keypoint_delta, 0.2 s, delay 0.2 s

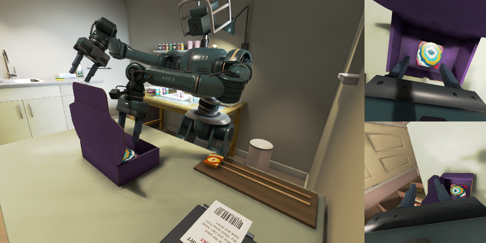R -373 57 651, -36 82 -45, 52 57 64, 46. L -178 241 543, -16 97 -19, -78 0 62, 77. Base. Camera 342, 1 32 95, 100 -4 0

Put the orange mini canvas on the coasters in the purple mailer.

R500500500 L606494500504500493502500504 B500500500
